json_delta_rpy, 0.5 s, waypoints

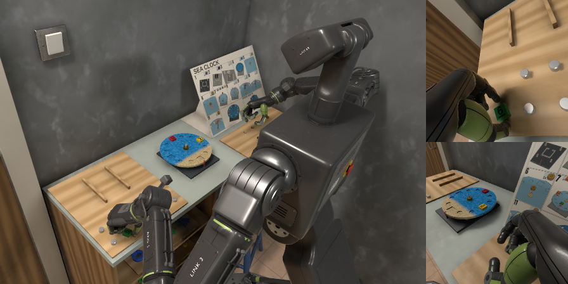R 374 -345 96, -20 61 -77, 91 40 9, 13, tips 17 27 107, 17 67 108, 6 43 74, -10 40 66, -21 39 60. L 372 298 25, 1 -1 -100, -94 -33 0, 20, tips 15 -22 124, 15 -71 126, 6 -44 74, -10 -40 66, -21 -39 59. Base. Camera -164 679 864, 45 -65 -61, -77 -63 9

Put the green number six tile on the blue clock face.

{"right": {"position": {"x": -0.1, "y": 0.4, "z": 0.2}, "grip": 0.14, "thumb": {"thumb_x": 0.1, "thumb_y": -0.2, "thumb_z": 0.0}, "index": {"index_x": 0.8, "index_y": -0.2, "index_z": -0.1}, "middle": {"middle_x": -0.8, "middle_y": 0.5, "middle_z": -0.4}, "ring": {"ring_x": 0.0, "ring_y": 0.0, "ring_z": -0.2}, "little": {"little_x": 0.2, "little_y": -0.1, "little_z": 0.1}}, "left": {"position": {"x": 0.3, "y": -0.4, "z": 0.1}, "rotation": {"roll": 0.1, "pitch": 0.4, "yaw": 0.5}, "grip": 0.12, "thumb": {"thumb_x": 0.0, "thumb_y": -5.0, "thumb_z": 0.0}, "index": {"index_x": 0.0, "index_y": 7.0, "index_z": 0.0}, "middle": {"middle_x": -0.1, "middle_y": -0.1, "middle_z": 0.2}, "ring": {"ring_x": 0.0, "ring_y": 0.0, "ring_z": 0.1}, "little": {"little_x": 0.8, "little_y": 0.6, "little_z": -0.8}}, "base": {"forward": 0.0, "left": -0.2, "turn_left": 0.0}}
